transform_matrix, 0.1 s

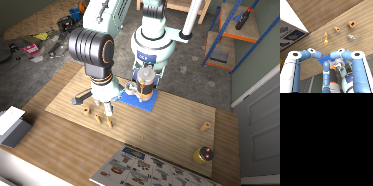R 576 29 995, -2 0 -100, -86 -51 2, 23, tips 0 -20 132, 17 10 132, -17 10 132. Base. Camera 782 206 1438, -54 -17 -82, -36 93 4
matrix: 0.515 -0.857 -0.024 0.576 -0.857 -0.515 0.004 0.029 -0.016 0.018 -1.000 0.995; gripper: 0.023; thumb: 0.000 -0.020 0.132; index: 0.017 0.010 0.132; middle: -0.017 0.010 0.132
base: 0.000 0.000 0.000

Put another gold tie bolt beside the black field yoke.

matrix: 0.511 -0.860 0.006 0.596 -0.860 -0.511 0.006 0.019 -0.002 -0.008 -1.000 0.989
